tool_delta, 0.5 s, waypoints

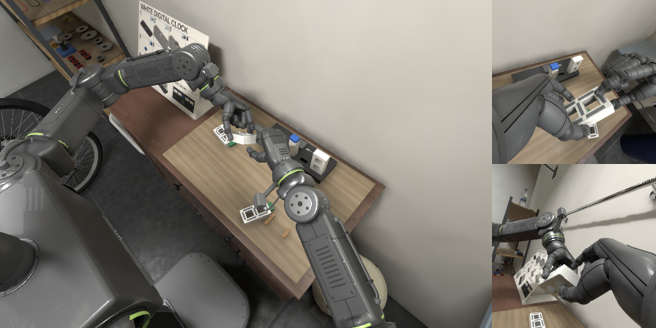R -30 446 343, -59 52 62, 8 -72 69, 20, tips 13 16 104, 13 62 105, 5 36 62, -8 33 56, -18 33 50. L -57 470 376, 7 56 -82, -80 -46 -38, 25, tips 13 -13 105, 13 -63 105, 5 -38 53, -8 -36 47, -18 -35 43. Base. Camera 696, -8 85 53, 100 9 0

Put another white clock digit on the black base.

R497500499500500500493t500504500i500495500m500500500r500500500l500500499 L500499500500500500485t501483497i502517496m500500500r500501501l500500500 B500500500
